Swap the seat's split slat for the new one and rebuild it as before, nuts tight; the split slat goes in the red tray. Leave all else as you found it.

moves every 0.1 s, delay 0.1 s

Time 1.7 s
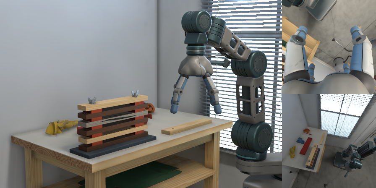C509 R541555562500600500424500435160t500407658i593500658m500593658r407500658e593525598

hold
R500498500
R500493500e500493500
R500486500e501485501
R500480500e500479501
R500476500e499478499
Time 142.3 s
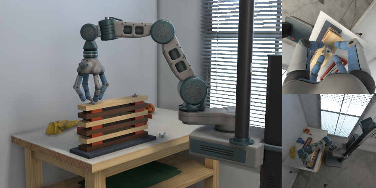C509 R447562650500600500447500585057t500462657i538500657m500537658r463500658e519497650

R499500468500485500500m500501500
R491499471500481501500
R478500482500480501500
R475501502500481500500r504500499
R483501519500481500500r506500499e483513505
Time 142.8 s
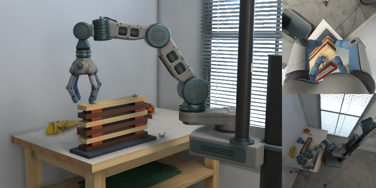C509 R441561637500600500427500568064t500458657i541500657m500542657r455500658e512502645

R502500529500481500500r505500499e503497510
R520500526500481500500e522483514
R534499512500481501500r498500500
R538500495500481500500r495500501
R528500476500481500500r495500501
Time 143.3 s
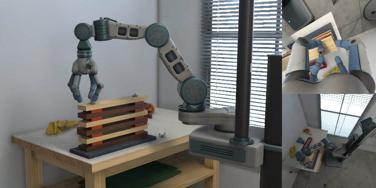C509 R444562647500600500408500538064t500458657i541500657m500542657r463500656e517499649

R513500467500482499500r496500501
R494500471500482499500r499500500
R480500482500481500500
R476501503500481500500r504500499
R482501521500481500500r505500499
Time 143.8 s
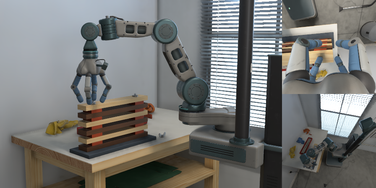C509 R448562634500600500400500504064t500458657i541500657m500541657r454500658e520497645

R499501532500481500500r502500500
R517500533500481500500
R532499520500481500500r497500501
R538500502499481500500r496500501
R531500484500482500500
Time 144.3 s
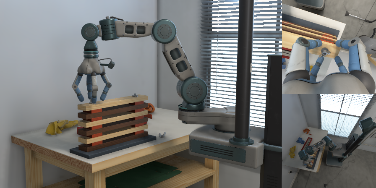C509 R451562646500600500405500468064t500458657i541500657m500541657r461500657e523495652

R516500473500482499500
R495500474500481499500
R480500485500481499500r504500499
R475500504500481500500r505500499
R478501521500481500500
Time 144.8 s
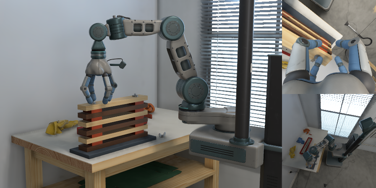C509 R456562637500600500422500437064t500458657i541500657m500541657r458500658e526494650

R493501535500481500500
R511501538499481500500r497500501
R528500525499481501500r496500501
R535499509500481501500r497500501
R529499490501481500500
